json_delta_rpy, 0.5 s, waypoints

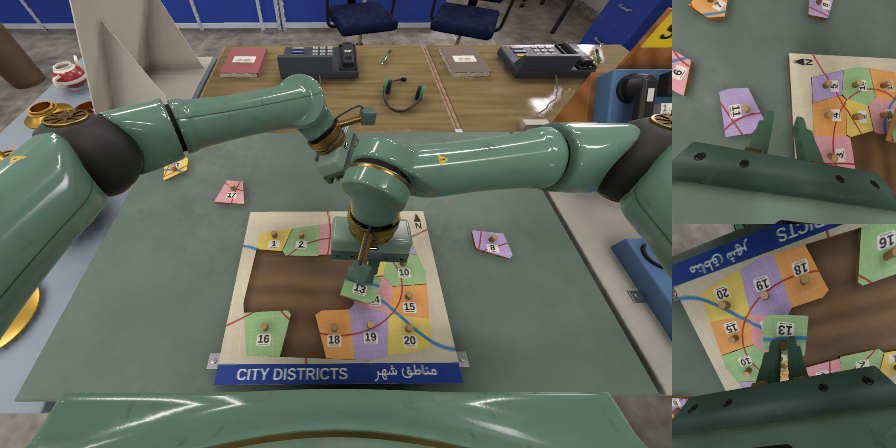R 332 -49 73, -18 1 -98, 6 100 0, 11. L 538 -58 72, -14 -55 -82, -97 23 1, 29. Base. Head 0 57. Camera 161 0 500, 54 0 -84, 0 -100 0

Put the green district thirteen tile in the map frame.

{"right": {"position": {"x": -1.9, "y": 48.0, "z": -22.0}, "rotation": {"roll": 0.1, "pitch": 0.1, "yaw": 19.9}, "grip": 0.00}, "left": {"position": {"x": 56.0, "y": -26.1, "z": -22.0}, "rotation": {"roll": 0.0, "pitch": -0.5, "yaw": 13.1}}, "base": {"forward": 0.2, "left": -0.2, "turn_left": 0.0}}
